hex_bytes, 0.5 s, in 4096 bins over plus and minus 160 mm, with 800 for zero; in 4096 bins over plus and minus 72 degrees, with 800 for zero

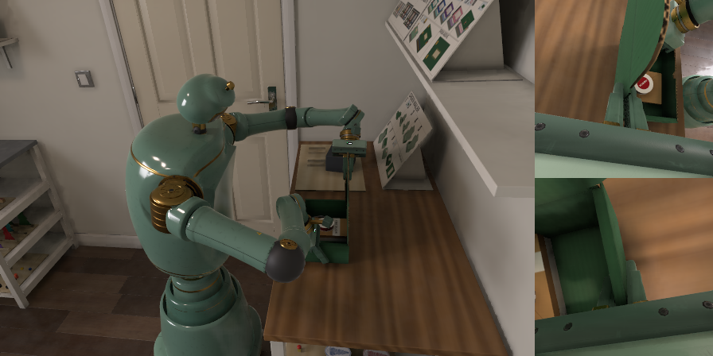R 119 826 895, 47 88 -7, -16 1 -99, 9. L 220 656 1094, -16 71 -68, -97 0 22, 4. Base. Camera 845, -4 51 86, 100 7 0

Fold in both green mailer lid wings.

7F57FF802800800800B14800800800800800800FFF800800800
